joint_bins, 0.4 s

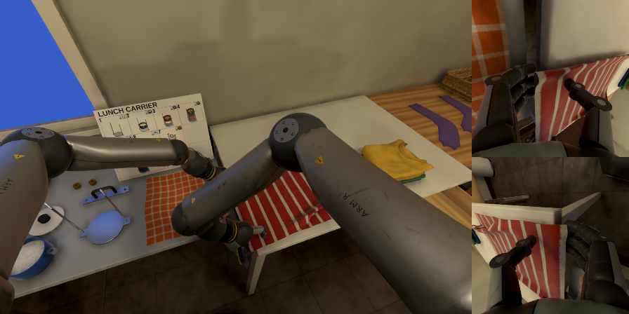R joints 89 -20 -131 91 -83 0 91, 399 -51 825, 18 -53 -83, -30 78 -56, 45, tips 0 -32 145, 23 30 147, 0 31 147, -23 30 146. L joints 81 28 -115 83 -27 4 -104, 603 26 827, 19 -53 -83, 30 -77 56, 44, tips 0 32 144, 23 -30 147, 0 -30 147, -23 -30 147. Torso joints 782. Base. Head 2 47. Camera 136 4 1508, 68 2 -73, 3 -100 0

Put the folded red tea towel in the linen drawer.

129 129 128 129 128 128 128 92 128 128 128 128 128 128 128 128 128 128 128 128 128 127 128 128 128 128 129 90 128 128 128 128 128 128 128 128 128 128 128 128 128 128 128 128 128 128
